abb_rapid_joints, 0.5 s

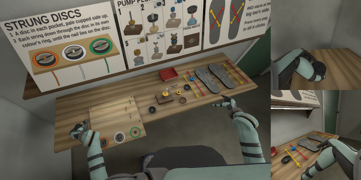R joints -14 7 2 124 15 -57 88, 417 -288 106, 63 44 -64, 57 -82 1, 61, tips 13 -10 103, 13 88 104, 5 37 63. L joints -14 16 19 105 -5 -70 143, 323 565 42, 71 24 -66, 37 -93 7, 26, tips 12 -13 105, 13 -65 105, 5 -37 55. Torso joints 323. Base. Camera 80 192 802, 54 1 -84, -5 -100 -4
T_ROB_R: MoveAbsJ [-13.7,7.1,2.4,123.6,14.7,-57.0,88.2], vmax, fine, tool0;
T_ROB_R: g_MoveTo 60.5;
T_ROB_R: Set_thumb [12.8,-10.5,103.3];
T_ROB_R: Set_index [13.2,88.4,104.1];
T_ROB_R: Set_middle [5.4,36.8,62.7];
T_ROB_L: MoveAbsJ [-14.4,16.0,19.4,105.5,-4.9,-69.7,143.4], vmax, fine, tool0;
T_ROB_L: g_MoveTo 25.8;
T_ROB_L: Set_thumb [12.2,-12.5,104.6];
T_ROB_L: Set_index [12.6,-65.0,105.4];
T_ROB_L: Set_middle [5.3,-36.7,54.9];
Set_torso [322.6];
Set_base [0.0,0.0,0.0];

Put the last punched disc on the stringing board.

T_ROB_R: MoveAbsJ [-13.7,7.1,2.4,123.7,14.8,-57.0,88.2], vmax, fine, tool0;
T_ROB_R: Set_thumb [12.6,-10.2,103.3];
T_ROB_R: Set_index [13.1,89.1,104.1];
T_ROB_R: Set_middle [5.5,36.5,62.7];
T_ROB_L: MoveAbsJ [-3.1,13.8,24.0,111.3,34.7,-97.0,134.2], vmax, fine, tool0;
T_ROB_L: g_MoveTo 11.1;
T_ROB_L: Set_thumb [12.8,-24.8,103.3];
T_ROB_L: Set_index [13.7,-53.2,103.6];
T_ROB_L: Set_middle [5.2,-37.7,53.1];
Set_base [0.1,0.0,0.0];
